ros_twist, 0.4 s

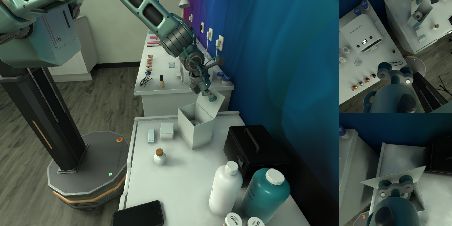R 727 -237 201, 44 17 -88, 37 -93 1, 40. L 532 66 449, 12 -13 -99, -72 -69 0, 40. Camera 547 -803 550, 3 80 -60, 100 -6 -3

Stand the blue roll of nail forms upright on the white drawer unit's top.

right_twist: {linear: {x: -0.031, y: -0.012, z: -0.013}, angular: {x: -0.18, y: 0.13, z: 0.44}}
right_gripper: {position: 0.040}
left_twist: {linear: {x: 0.000, y: 0.000, z: 0.000}, angular: {x: 0.00, y: 0.00, z: 0.00}}
left_gripper: {position: 0.040}
